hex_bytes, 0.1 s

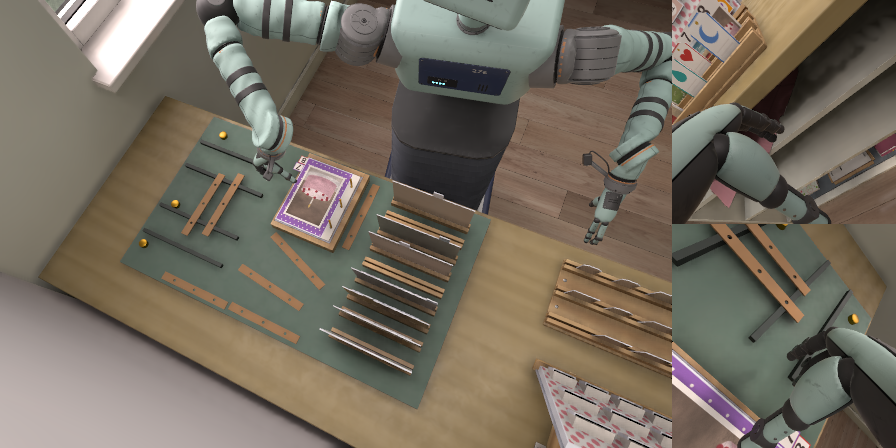R -247 993 536, 32 94 -15, -84 35 41, 59, tips 13 -10 103, 13 89 104, 5 36 65. L 520 1111 430, 0 100 1, 26 -1 96, 81, tips 13 10 103, 18 -89 104, 3 -90 105. Base. Camera 1832, -10 92 37, 99 10 0

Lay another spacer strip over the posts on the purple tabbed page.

800800800800800800402800800800800800800800800800800800800800800800000800800800800800800800800800800800800
